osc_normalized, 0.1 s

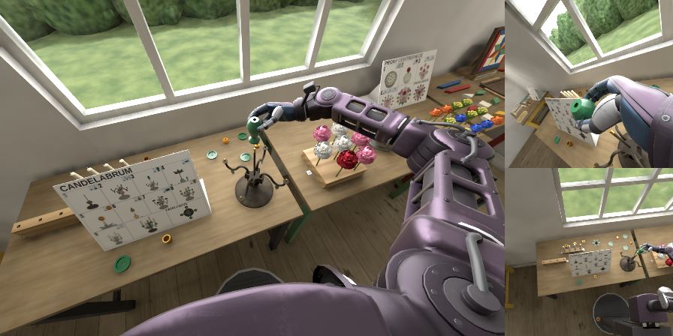R 515 -102 403, -38 87 -30, 92 34 -18, 35, tips 12 14 105, 20 61 106, 5 63 106, -9 36 47, -18 35 43. Base. Camera 122 -17 758, 56 -11 -82, -19 -98 0

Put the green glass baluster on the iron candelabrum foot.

[0.003, -0.004, -0.054, 0.003, 0.016, 0.000, 0.49, 0.000, 0.000, 0.000, 0.000, 0.000, 0.000, 0.000, 0.000, 0.000, 0.000, 0.000, 0.000, 0.000, 0.000, 0.000, 0.000, 0.000, 0.000]
